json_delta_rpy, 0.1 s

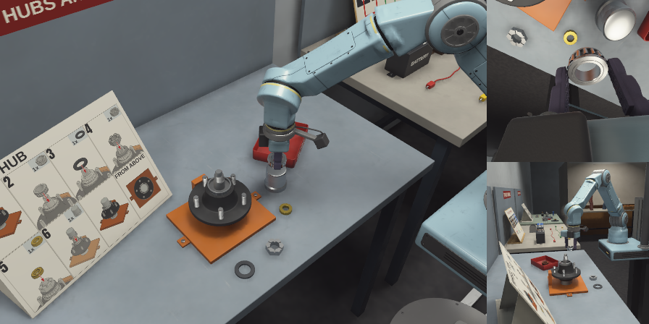R 462 401 1022, -1 0 -100, 74 -67 0, 43. Base. Camera -83 948 1755, 56 -46 -69, -64 -77 0

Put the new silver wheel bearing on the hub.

{"arm": {"position": {"x": 6.5, "y": 19.6, "z": 8.8}, "grip": 0.47}}
